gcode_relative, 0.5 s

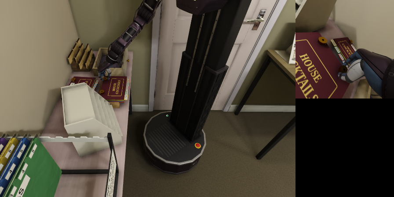R 401 -288 817, -1 1 -100, 96 -29 -1, 10, tips 12 23 104, 13 55 105, 6 36 59, -8 34 53, -18 33 48. Base. Camera 687 509 1466, -43 -56 -70, -81 59 3

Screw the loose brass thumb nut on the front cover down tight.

G91 G1 X-0.5 Y-0.2 Z-0.2 A0.1 B-0.2 C-39.9 S10.0
M100 (thumb) -1.3 -17.3 5.5
M100 (index) -2.2 16.7 6.3
M100 (middle) 0.1 0.1 -1.5
M100 (ring) 0.1 -0.2 -0.9
M100 (little) 0.3 0.1 -0.9
